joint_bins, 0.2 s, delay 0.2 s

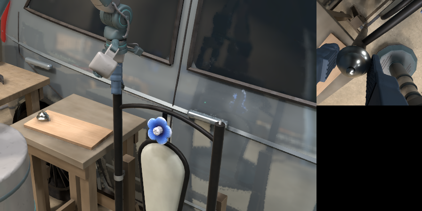R joints 32 34 106 0 41 -131, 480 -278 992, -1 1 -100, -99 -16 1, 46. Torso joints 261. Base. Camera -802 -616 1623, 88 14 -46, 17 -99 3

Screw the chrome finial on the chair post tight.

126 127 130 127 126 172 101 128 128 128 128
